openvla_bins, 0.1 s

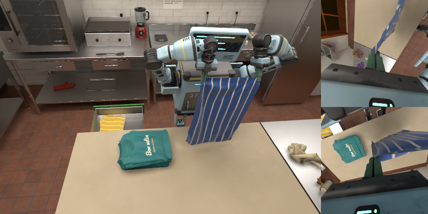R 244 -155 1118, -4 76 65, 100 1 4, 2. L 560 -160 1121, 8 94 34, -12 -33 94, 2. Base. Camera 2004, 3 -75 -67

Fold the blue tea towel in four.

128 127 130 128 129 128 0 128 127 130 129 128 128 7 128 128 128
